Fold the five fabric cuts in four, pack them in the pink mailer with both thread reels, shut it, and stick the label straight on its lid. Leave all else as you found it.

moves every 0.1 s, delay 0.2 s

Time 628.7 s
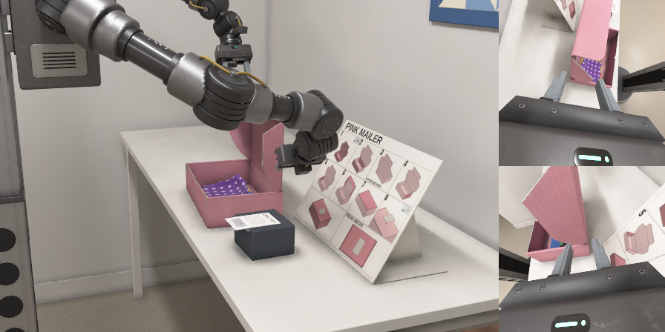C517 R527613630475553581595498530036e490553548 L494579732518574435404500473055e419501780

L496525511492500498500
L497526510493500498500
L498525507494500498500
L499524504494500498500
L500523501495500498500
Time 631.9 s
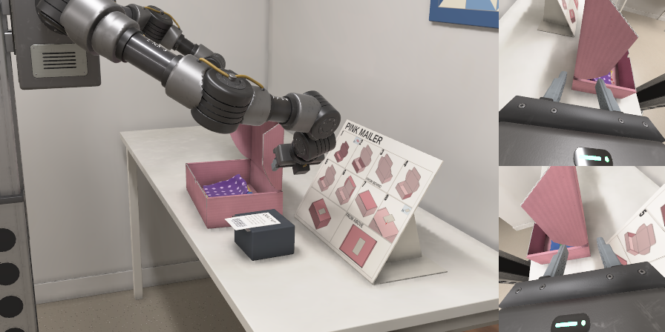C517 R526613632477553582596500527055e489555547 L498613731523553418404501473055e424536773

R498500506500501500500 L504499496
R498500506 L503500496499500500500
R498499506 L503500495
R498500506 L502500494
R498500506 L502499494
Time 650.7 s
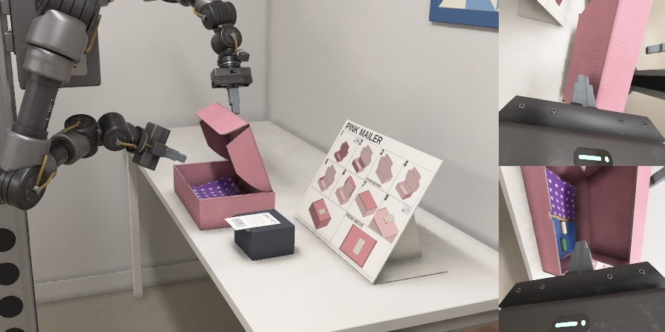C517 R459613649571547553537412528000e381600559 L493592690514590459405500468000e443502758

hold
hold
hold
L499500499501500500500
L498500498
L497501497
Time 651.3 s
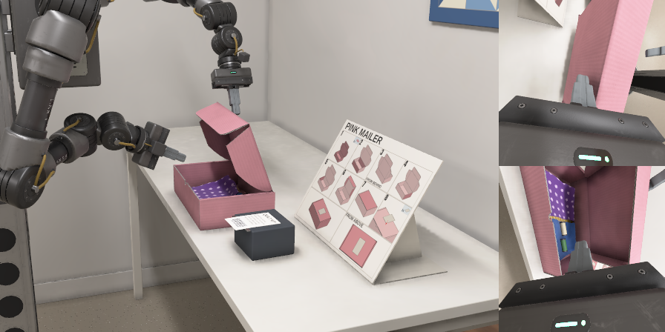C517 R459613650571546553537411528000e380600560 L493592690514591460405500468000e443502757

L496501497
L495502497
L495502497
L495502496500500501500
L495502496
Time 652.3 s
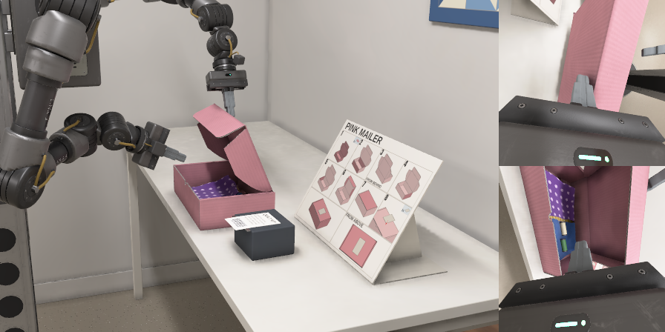C517 R459613650571546553537411528000e380600560 L489594687513591460405500468000e443503757

L495502498
L495502498
L494503498
L494503498e500499500
L494503498
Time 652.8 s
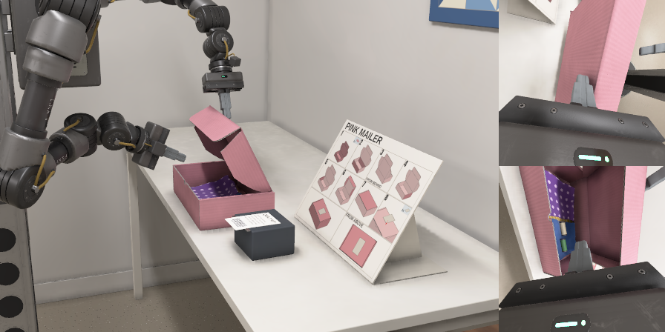C517 R459613650571546553537411528000e380600560 L486595686513591460405500468000e443504758

L495502498
L494503498
L494503498
L494503498
L495503499
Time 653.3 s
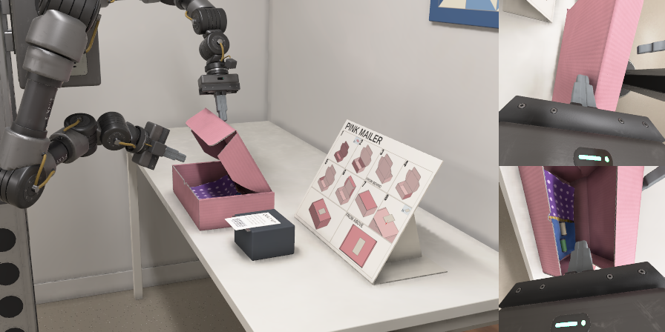C517 R459613650571547553537411528000e380599560 L484596685513591460405500468000e442504758

L495503498
L494503498
L494503498
L495504499
L495504499
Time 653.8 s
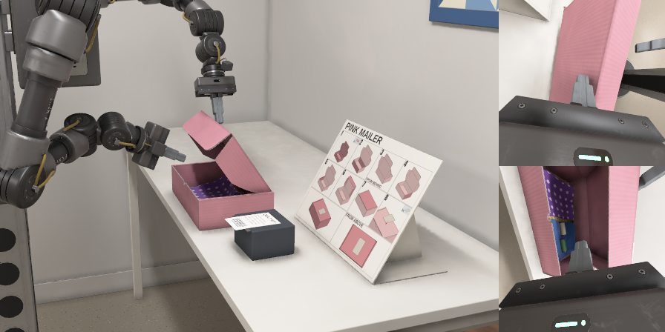C517 R459613650571546553537411528000e380599560 L481598684513591460405500468000e442506759

L495504498
L495504498
L495504498
L495504498
L495504499
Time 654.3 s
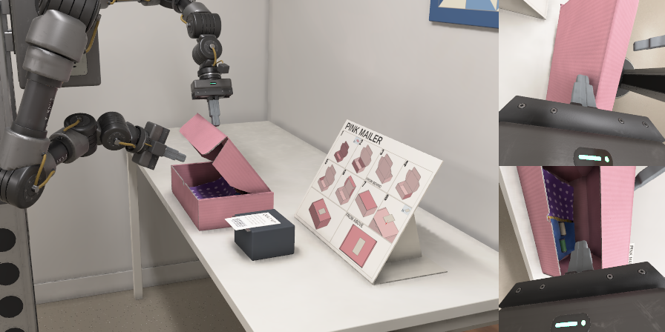C517 R459613650571546553537411528000e380599560 L478600684513591460405500468000e442507759

L495504499
L495504498
L495505498
L495505498
L495505499
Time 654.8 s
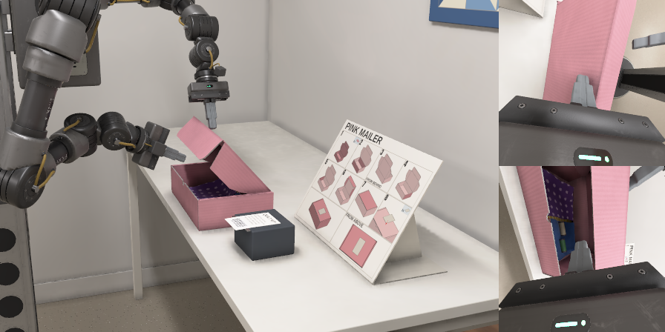C517 R459613650571546553537411528000e380599560 L476601683513591460405500468000e442509759

L495505499
L495505499
L496504499
L496504499
L496505499
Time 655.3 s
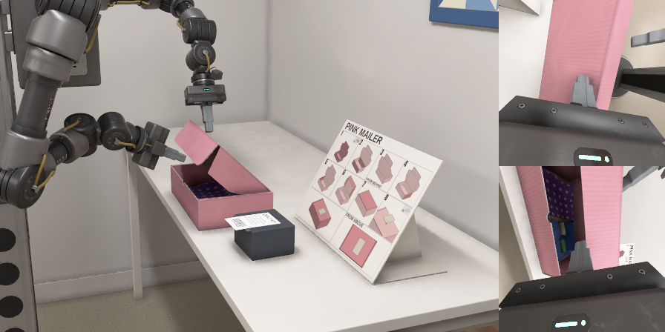C517 R459613650571546553537411528000e380599560 L474604682513591460405500468000e442511759

L495505499
L495505499
L496505499
L496505499
L496505499
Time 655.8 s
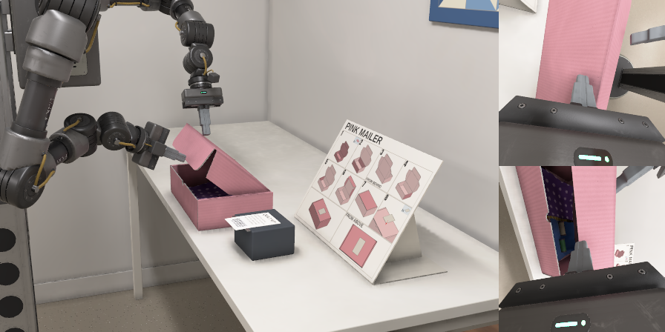C517 R459613650571546553537411528000e380599560 L472606682513591460405500468000e442513760

L496506498
L497505499
L497505499
L497505499
L496506499
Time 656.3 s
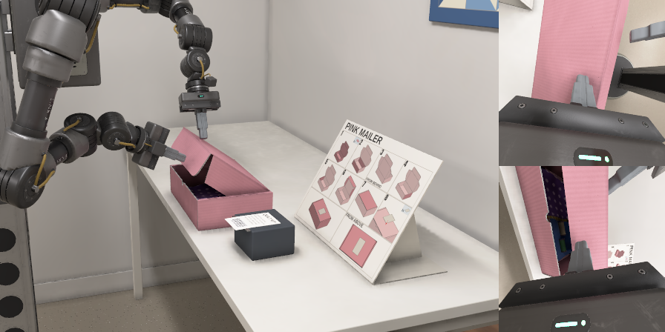C517 R459613650571546553537411528000e380599560 L470608681513591460405500468000e442515759

L496506499
L496506499
L497505499
L497505499
L497505499
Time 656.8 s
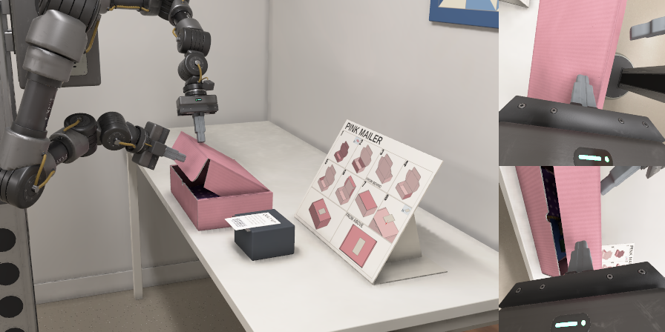C517 R459613650571546553537411528000e380599560 L468611680513591460405500468000e442517759

L498504499
hold
L499501500
hold
hold
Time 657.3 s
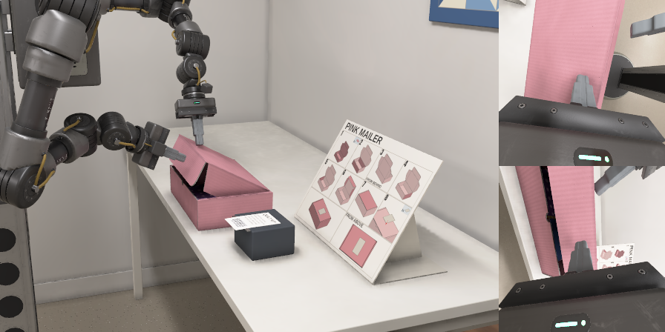C517 R459613650571546553537411528000e380599560 L468612680513591460405500468000e442518759

hold
L500500500
R501500500
R502501500
R504501501 L500500499
R505501501500499500500 L500500499500499500500
R506501501
R506502500
R505503500 L500500498
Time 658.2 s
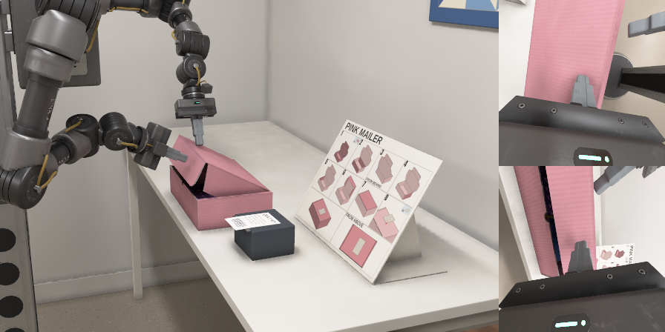C517 R461614650571546553537411528000e383600560 L468612680513591460405500468000e442518759

R504503500500499501500 L500501498500499499500
R504504500
R504505500
R502506500
R500506500 L501501499
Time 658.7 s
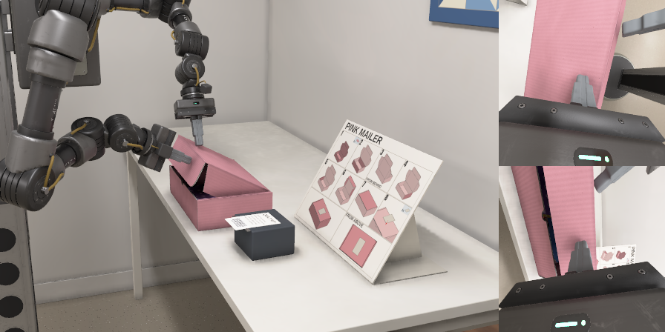C517 R463616650570547554538412528000e387601558 L467612680514591461406501467000e442519759

R499506499 L500501499e502497498
R500506499 Le501499499
R500507499 L499501499
R500507499
R500507499 L500502500
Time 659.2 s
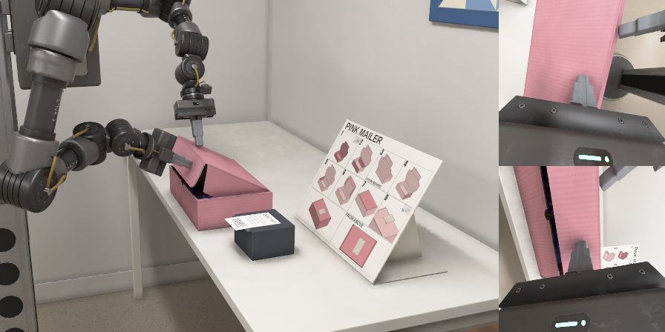C517 R463619650570547554538412528000e388601557 L467613679514591461406501467000e442519759

R501507499
R501506500 L499502500
R501506500 L499502500
R502505501 L499502500
R503504501
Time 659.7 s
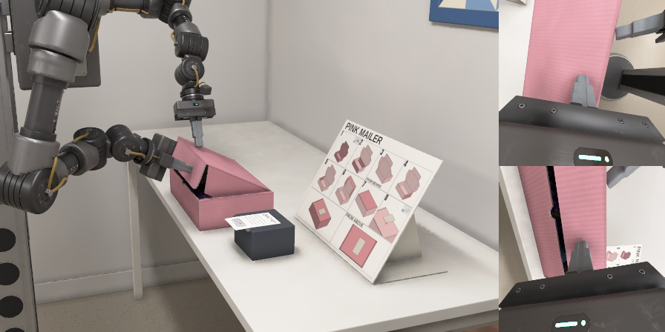C517 R463622649570547554538412528000e389601555 L467613679515591460406501467000e442519759

R503503501 L500501500
R503503501
hold
hold
hold
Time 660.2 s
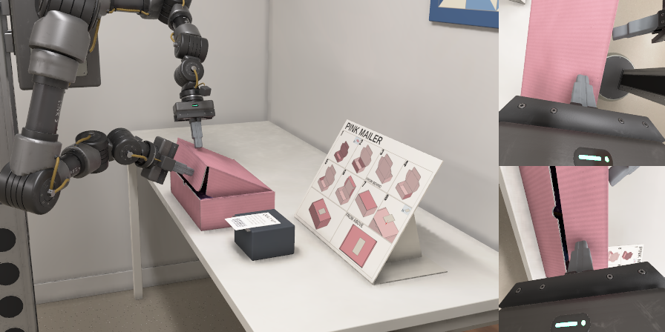C517 R464623650570547554538412528000e390602555 L467614679514591460406501467000e442520759

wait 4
R500500501500500499500
R499500502
R498501503501500498500
R497501504502500498500
R497501505502500497500
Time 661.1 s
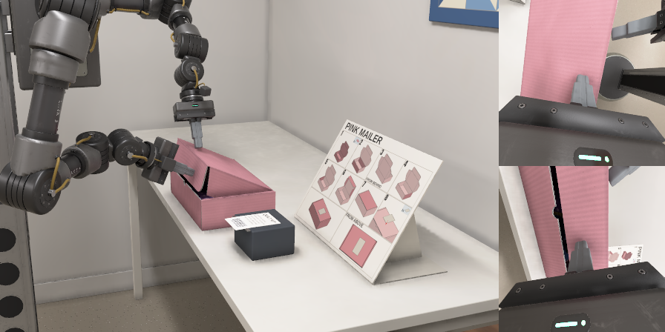C517 R464623650570546554537411528000e390602556 L467614679514591460406501467000e442520759

R497500505502500497500
R497500506502500497500
R497500506502500498500
R497500506502501498500
R497501505502501497500
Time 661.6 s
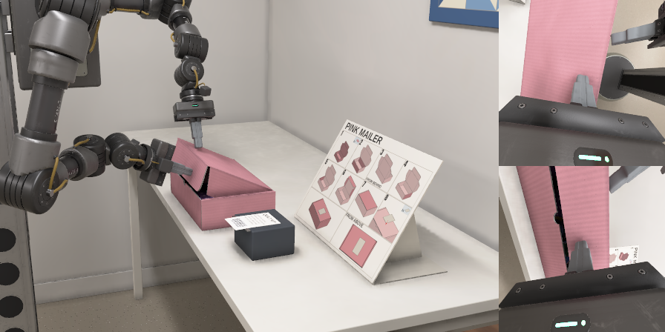C517 R463624653573540555532409525000e388601557 L467614679514591460406501467000e442520759

R497500505502501497500
R497500505502500497500
R497500506502500497500
R497500506502501497500
R497499506502501498500
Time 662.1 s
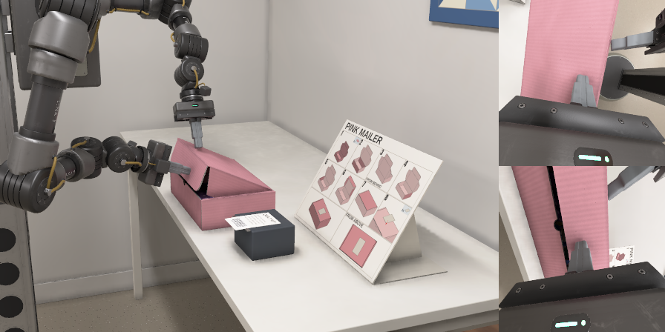C517 R461624655575535556528407522000e387602558 L467614679514591460406501467000e442520759

R497500505502501498500
R498500505502501498500
R498500505502501497500
R498499506502501497500
R498499506502501497500
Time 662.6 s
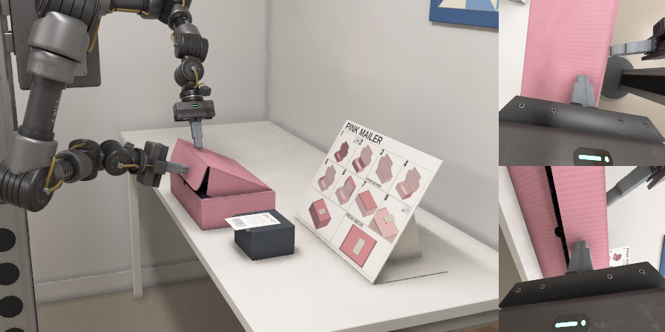C517 R460624658578530556524405517000e385602561 L467614679514591460406501467000e442520759

R498500506502501498500
R498500506501501498500
R498499506502501497500
R498500506502501497500
R498500505502502497500
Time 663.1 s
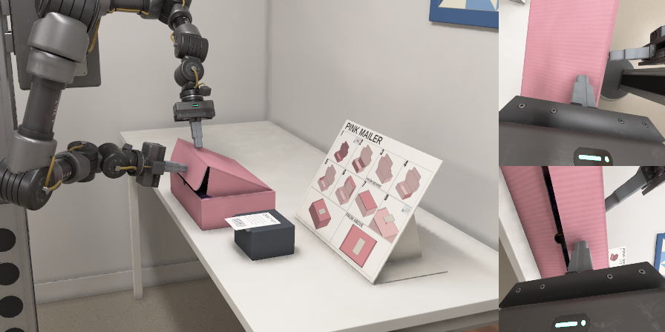C517 R459623661580524555520403514000e384602564 L467614679514591460406501467000e442520759

R499500505
R499501506501501498500
R499500506502501498500
R498500506502501497500
R498500506502502497500
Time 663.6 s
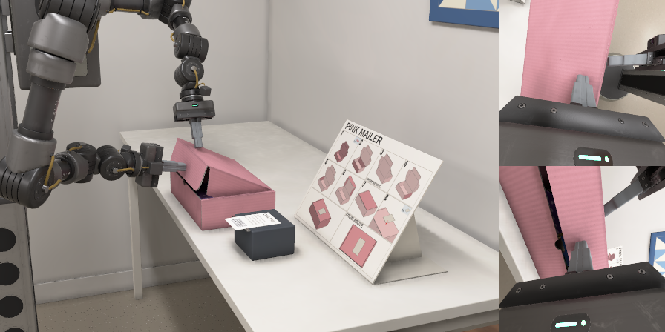C517 R458623664582519554516402511000e383602568 L467614679514591460406501467000e442520759

R499501506
R499501506502501498500
R499501506502501497500
R499500506502501497500
R499500506501501497500
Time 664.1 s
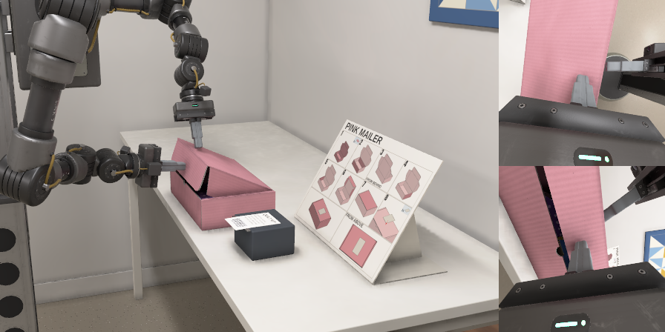C517 R457624667584515552512401508000e382602572 L467614679514591460406501467000e442520759

R500500506502500497500
R501501506502500496500
R503501505502500497500
R504501504502500497500
R503500503
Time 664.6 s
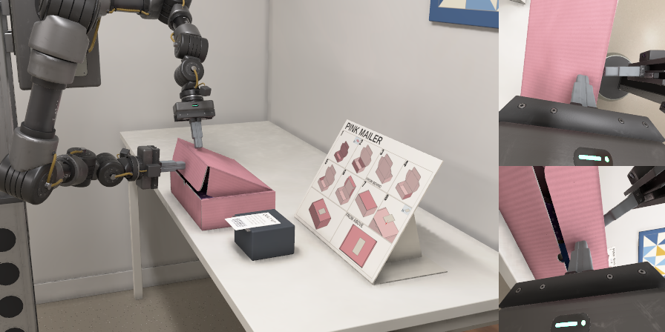C517 R457624670585507552506400504000e383603575 L467614679514591461406501467000e442520759

R502500502
hold
hold
hold
hold
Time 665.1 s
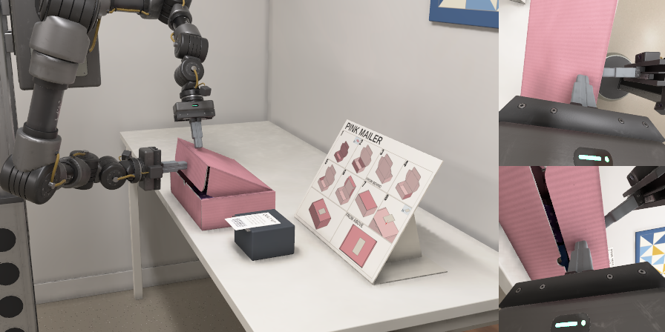C517 R458624670585506552505400503000e383603576 L467614679515591461406501467000e442520759

R500500500500500499500
R500501500 L499501499499499501500
R500502500501500499500 L498503499499498501500
R500502500501500499500 L498504499500497501500
R500502500501499498500 L497504499500498500500
R500503500501499498500 L497505498500499500500
R500503500501500498500 L497506498
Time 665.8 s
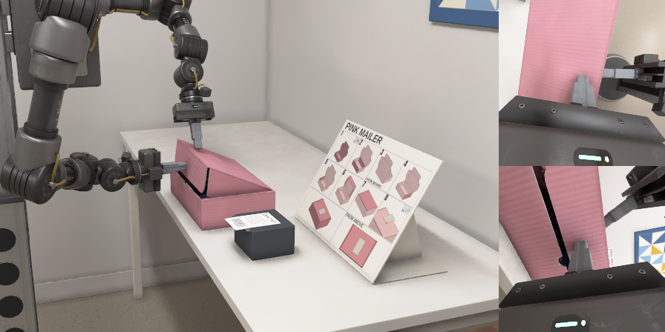C517 R458625670585503552502400502000e384603576 L466615679515591460407500464000e442521759

R500503500 L497506499
R500503500501500499500 L498505499
R500504500501500499500 L498505499
R500504500 L497506499
R499503500 L498505499
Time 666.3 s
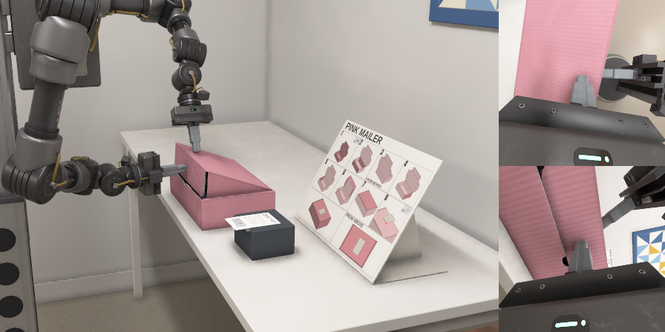C517 R458627670585501552500400500000e384603577 L465617678515591460407500464000e442523758

R500502500 L498504499
R500502500
R500501500
hold
hold
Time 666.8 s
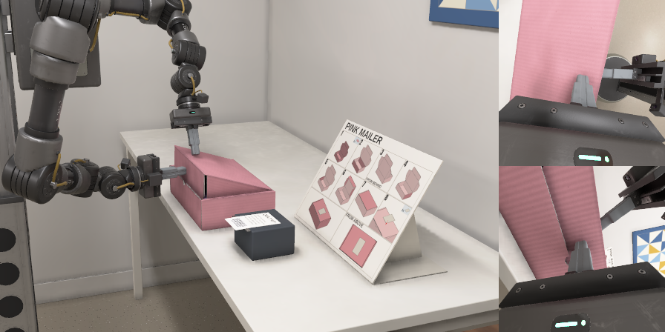C517 R458628670585500552500400500000e384603577 L465619678515591460407500464000e442524758

hold
L499501500
R499500500
R498500500 L499502500
R497500499 L499503500
R496500499 L498504500
R496500499 L498505500
R495500498 L498505500
R494500498 L498506500
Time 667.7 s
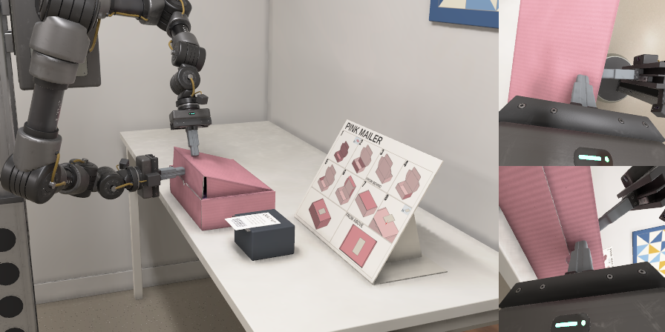C517 R456628670585500552500400500000e383603577 L464620678515591460407500464000e441526758

R494500497 L498506500
R494500497 L498507499
R495500497 L499506499
R495500497 L499506499
R495499496 L499506500
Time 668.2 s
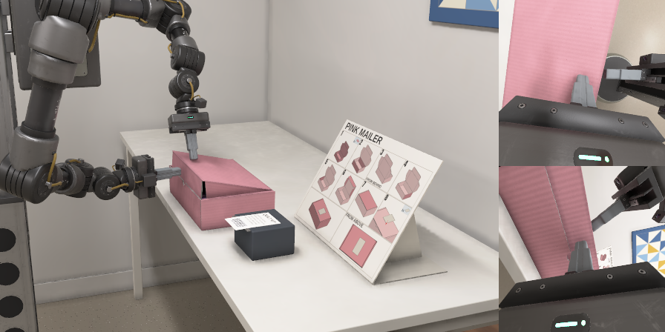C517 R453628669585500552500400500000e381602575 L463623678515591460407500464000e441528758

R495500495 L499506500
R496500495 L499506500
R496500495 L499506500e501502497
R497500496 L499506500
R497500496 L499506499
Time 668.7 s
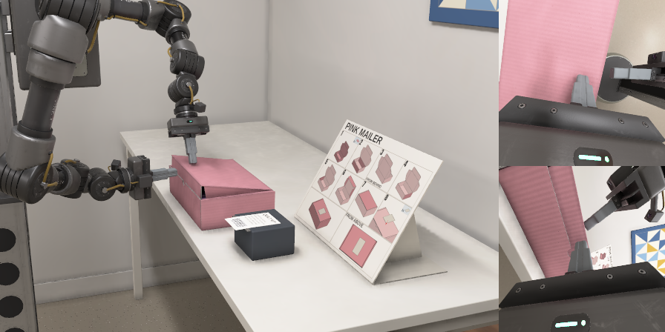C517 R451628666585500552500400500000e380601573 L463626678515591460407500464000e441530758

R497500495 L499507499
R497500494 L499506499
R498500494 L499506499
R498500494 L499506499
R498500494 L499507499
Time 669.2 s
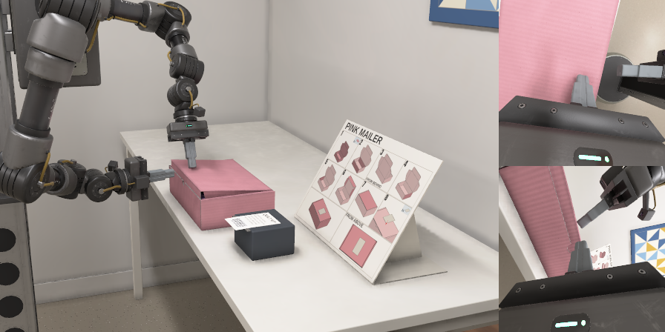C517 R450628664585500552500400500000e379601571 L462629677515591460407500464000e441532757

R498500494 L499506500
R499500494 L499506500
R499500494 L499506500
R499500495 L499506500
R500500496 L499504500
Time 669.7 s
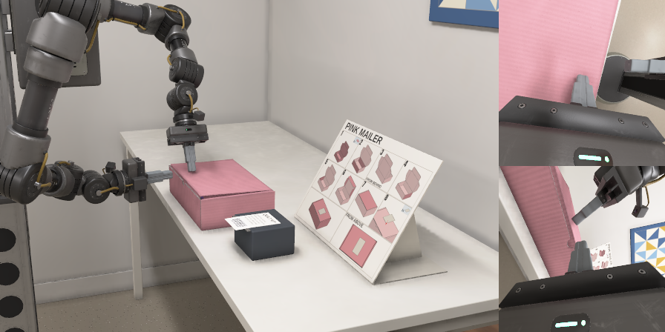C517 R449628661585500552500400500000e378600568 L462632677515590460407500464000e440535757

R500500497 L500503500
R500500498 L500502500
L500502500
R500500499
hold
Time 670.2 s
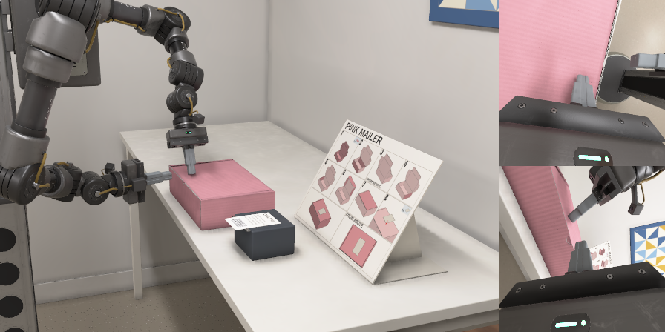C517 R449628659585500552500400500000e378600567 L462633677515591460407500464000e440536756

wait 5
L500501500
L500502500
L500503500
L500503500
L500500500
hold
hold
hold
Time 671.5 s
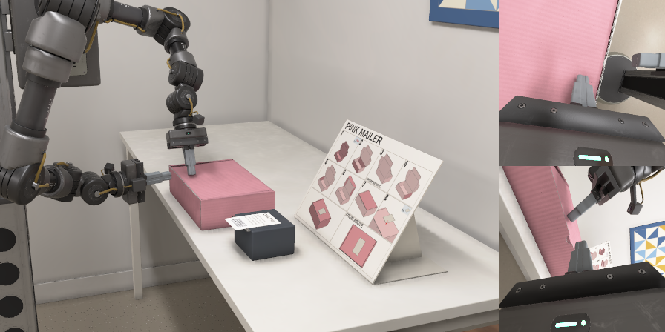C517 R449628659585500552500400500000e378600567 L462634677515591460407500464000e440536756

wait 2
L500499500
L500498500
L501496500
L501494500
L501492500
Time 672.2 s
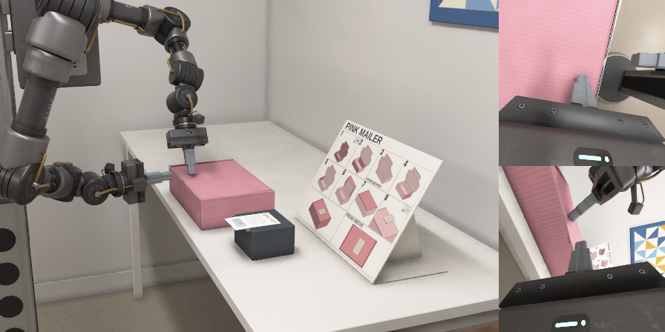C517 R449628659585500552500400500000e378600567 L462633677515591460407500464000e440536756

L500491500
L501491500
L501491500
L501492500
L501493500
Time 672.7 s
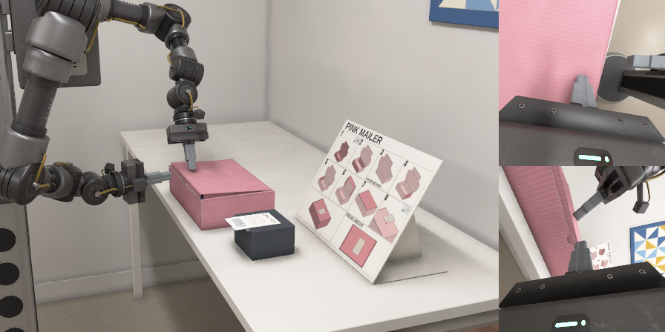C517 R449628659585500552500400500000e378600567 L462629677515591460407500464000e441532757

L501495500
L500496500
hold
L500499500
hold
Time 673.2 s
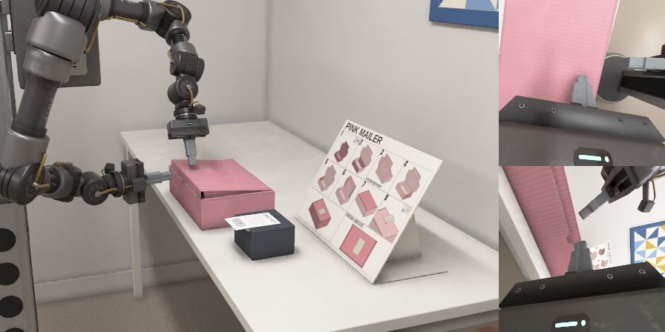C517 R449628659585500552500400500000e378600567 L463626677515591460407500464000e441531757

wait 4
L500499501500500500514
L499499502499500500500
R501500500 L498497504497500500500
R501500501 L496496506496500500500
R501500501 L496494509494500501500
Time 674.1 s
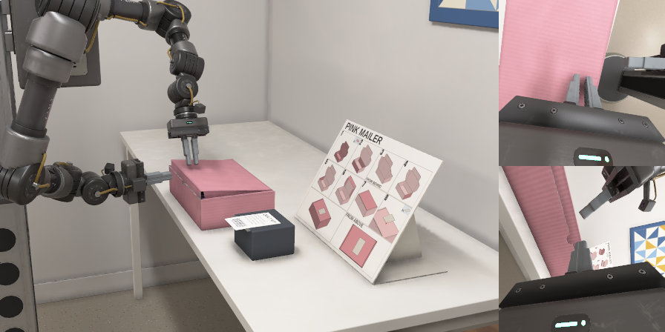C517 R449628659585500552500400500000e378600567 L462626678515590459407499464014e440531759

R501501501 L495493511493499501500
R502501501500501500500 L494491514491499501500
R502500502 L492490515490499501500
R502500502500501499500 L491489517488499501500
R503501502 L491489518487499501500
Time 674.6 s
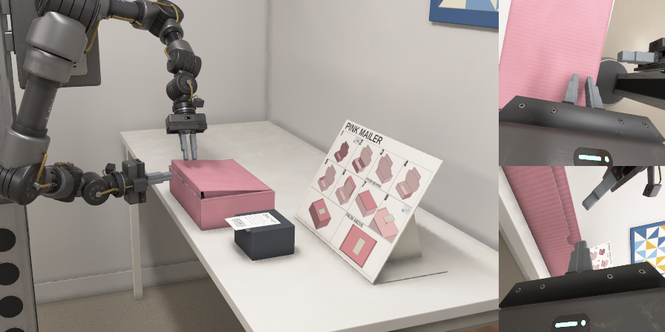C517 R450628660586500551500400500000e378600568 L460622684514584448407493463014e430530770

R503501502 L491490518487499501500
R503501502501501500500 L491491517487498501500
R503501502 L491493516486498501500
R503501502 L491495515486498502500
R503501502 L491497515487498502500e475504512
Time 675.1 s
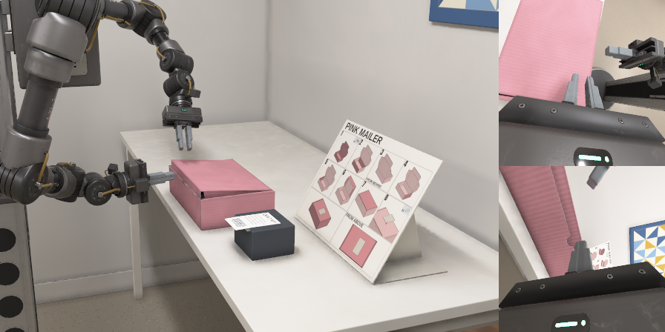C517 R451629661586499550499400499000e379601570 L455617693515571431409483463014e413532782

R503501502500501499500 L491498515487497501500e476505510
R503501501 L491498515487497501500e476507509
R503500502 L490498514486497501500
R503501502500501500500 L490499514486497502500
R503501502 L490499514487496502500
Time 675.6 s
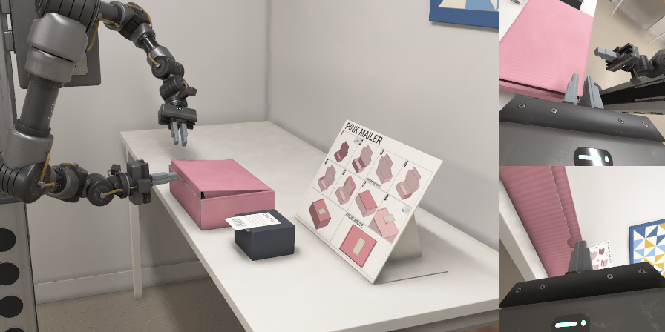C517 R452629662587498550498400499000e380601572 L451616699516556418411473464014e400535787

R503501502 L491499514487495502500
R503501502 L491499512487495502500
R503501502500501500500 L492500511487495502500
R503501501501501499500 L492500509487496502500
R503501501 L493501508487495502500
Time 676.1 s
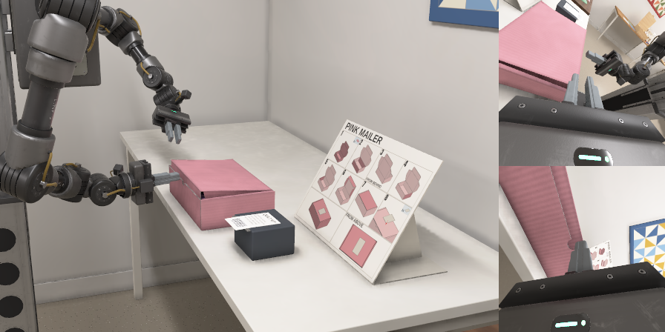C517 R454630663587498549498400499000e380601574 L446615706521536409414462465014e390541789

R503501502500501500500 L494500506487495502500
R503500502500501500500 L495500504488495502500
R502500502 L495500503488495502500
R502501501 L496502502489494502500
R502501501500501500500 L497502501490494502500
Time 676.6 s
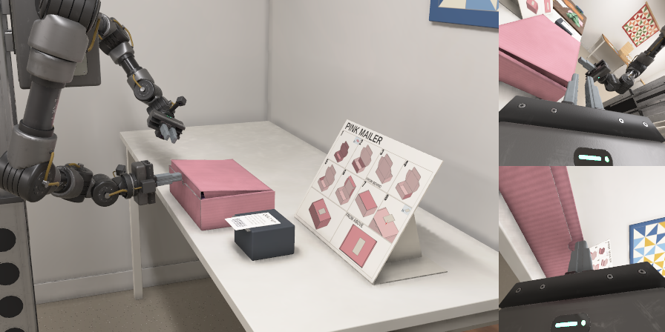C517 R455630664588497547498400499000e381602576 L443615710528517405419452468014e383549787

R502501501 L498502500492495501500
R502500501 L498502500493496501500
R502500501 L499502500494497501500
L499501500495498501500
L500501500497498501500
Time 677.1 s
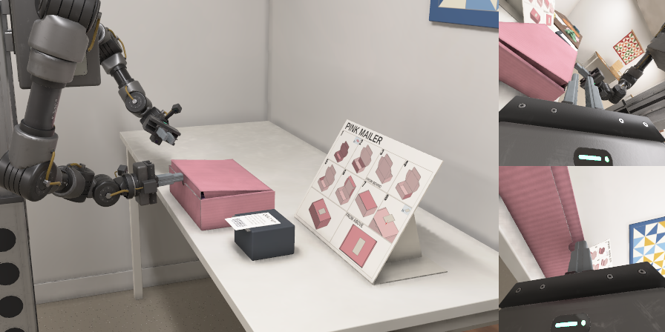C517 R456631664589497546497400499000e381602578 L442616710535503406423445469014e378556785

R501500500500500499500
hold
R500500500
hold
hold
